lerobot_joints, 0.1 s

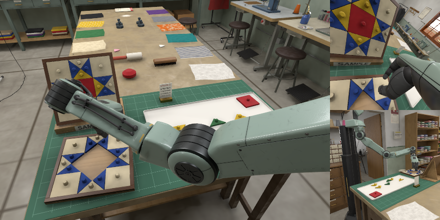R joints -19 45 59 -38 -103 84, 751 100 72, 0 0 -100, 27 -96 0, 11, tips 20 34 149, 21 78 150, 8 52 88, -14 48 79. Torso joints 653. Base. Camera 245 339 583, 53 -57 -63, -73 -69 0
{"j1.pos": -19.0, "j2.pos": 45.1, "j3.pos": 59.0, "j4.pos": -38.2, "j5.pos": -103.4, "j6.pos": 84.1, "grip.pos": 10, "thumb_x.pos": 19.6, "thumb_y.pos": 34.4, "thumb_z.pos": 148.8, "index_x.pos": 20.6, "index_y.pos": 78.3, "index_z.pos": 149.8, "middle_x.pos": 8.3, "middle_y.pos": 51.5, "middle_z.pos": 88.1, "ring_x.pos": -13.7, "ring_y.pos": 48.0, "ring_z.pos": 79.2, "t1.pos": 653.0, "forward.pos": 0.0, "left.pos": 0.0, "turn_left.pos": 0.0}

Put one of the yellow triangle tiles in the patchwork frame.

{"j1.pos": -17.0, "j2.pos": 39.2, "j3.pos": 70.8, "j4.pos": -38.2, "j5.pos": -103.7, "j6.pos": 74.7, "grip.pos": 10, "thumb_x.pos": 19.7, "thumb_y.pos": 34.5, "thumb_z.pos": 148.8, "index_x.pos": 20.4, "index_y.pos": 78.8, "index_z.pos": 149.7, "middle_x.pos": 8.1, "middle_y.pos": 52.1, "middle_z.pos": 89.1, "ring_x.pos": -13.8, "ring_y.pos": 48.7, "ring_z.pos": 78.9, "t1.pos": 653.0, "forward.pos": 0.0, "left.pos": 0.0, "turn_left.pos": 0.0}
